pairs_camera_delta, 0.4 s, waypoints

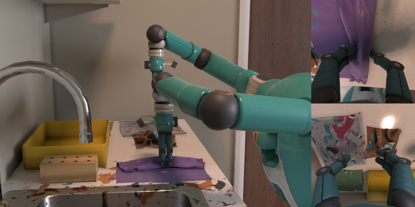R 4 -37 1516, 2 98 18, 11 18 -98, 59, tips 0 -39 146, 12 37 147, -12 38 147. L 26 172 1190, 0 99 15, -9 -15 99, 31, tips 0 23 145, 12 -24 146, -12 -25 146. Base. Camera 412, -1 -98 -18

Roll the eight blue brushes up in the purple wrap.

R: position x=-1 y=+0 z=+0 rotation rx=+0.3 ry=+0.0 rz=+0.0 grip=-1 thumb thumb_x=+0 thumb_y=+0 thumb_z=+0 index index_x=+0 index_y=+1 index_z=+0 middle middle_x=+0 middle_y=+1 middle_z=+0 | L: position x=+0 y=+5 z=-5 rotation rx=+1.0 ry=+0.0 rz=+0.0 grip=+18 thumb thumb_x=+0 thumb_y=+12 thumb_z=+1 index index_x=+0 index_y=-10 index_z=+1 middle middle_x=+0 middle_y=-9 middle_z=+1 | base forward=+0 left=+0 turn_left=+0.0
